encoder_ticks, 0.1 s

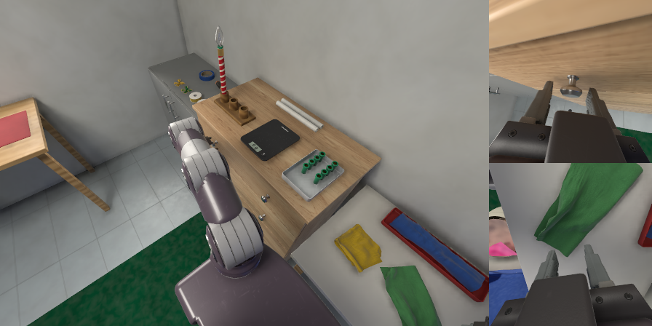R joints 20 25 27 103 0 22 -120, 411 -317 141, 5 -2 -100, 98 17 5, 45. L joints 79 70 16 65 -80 -38 -2, 300 735 52, 68 36 -63, 0 -87 -50, 56. Torso joints 735. Base. Head 52 52. Camera -12 61 826, 38 48 -79, 79 -62 0
2280,2333,2359,3215,2049,2296,679,45,2952,2840,2230,2789,1142,1614,2028,56,735,0,0,2048,2640,2640

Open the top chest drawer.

2280,2333,2359,3215,2049,2296,679,45,2953,2836,2232,2793,1144,1614,2025,56,735,0,0,2048,2639,2640
